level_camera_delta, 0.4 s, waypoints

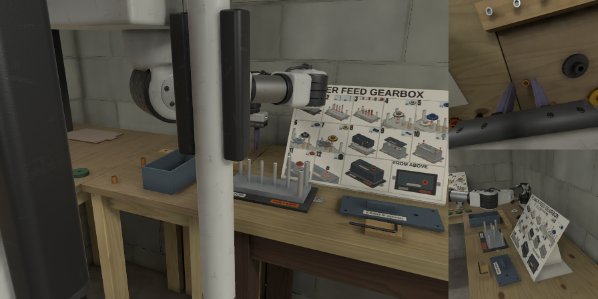R 88 357 1153, 0 100 0, -91 0 42, 33. Base. Camera 399, 0 31 95, 100 1 0

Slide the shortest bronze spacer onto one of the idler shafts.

R502500503501500499500 B500500500
